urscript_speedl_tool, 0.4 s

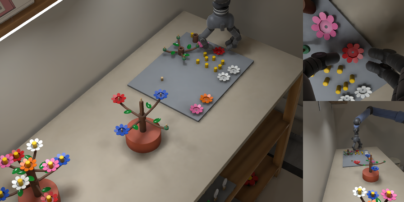R 246 1352 1654, 3 100 0, 100 -3 9, 53, tips 0 -38 163, 15 37 164, -15 37 164. Base. Camera 1390, -2 71 70, 100 3 0

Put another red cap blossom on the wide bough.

speedl(in_tool([-0.001, -0.001, 0.039, 0.00, 0.00, -0.02]), a=5)
rq_move(167)
set_thumb([0.000, 0.000, 0.000])
set_index([0.000, 0.000, 0.000])
set_middle([0.000, 0.000, 0.000])
set_base([0.000, 0.000, 0.000])
